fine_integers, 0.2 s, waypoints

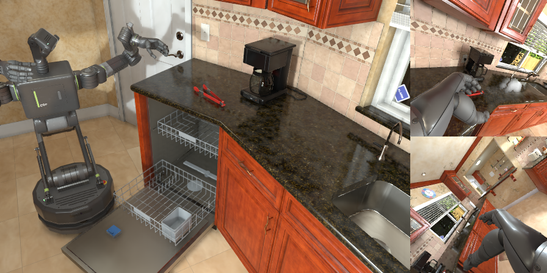R 403 -42 1121, 21 97 -10, 97 -20 13, 96, tips 15 -12 123, 21 106 124, 4 106 125, -13 107 122, -28 104 102. L 313 573 1061, 85 15 -51, 8 -98 -17, 56, tips 15 -12 124, 21 -83 126, 4 -84 125, -12 -84 122, -28 -86 109. Camera 1919 -14 1667, -73 40 -55, 46 89 2
40316,-4166,112138,-13876,-12786,-13967,9600,1495,-1202,12307,2111,10563,12425,395,10632,12533,-1254,10667,12163,-2814,10435,10223,31287,57286,106099,-25768,208,-14467,5574,1522,-1230,12448,2096,-8255,12559,408,-8353,12533,-1246,-8352,12160,-2765,-8639,10898

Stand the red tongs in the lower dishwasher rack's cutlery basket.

40327,-4163,112144,-13873,-12782,-13970,9600,1492,-1200,12307,2112,10562,12425,393,10631,12533,-1256,10666,12164,-2816,10434,10224,33146,61671,102563,-26779,774,-12375,4369,1522,-1530,12448,2096,-8055,12559,408,-8253,12533,-1244,-8210,12160,-2758,-8352,10917
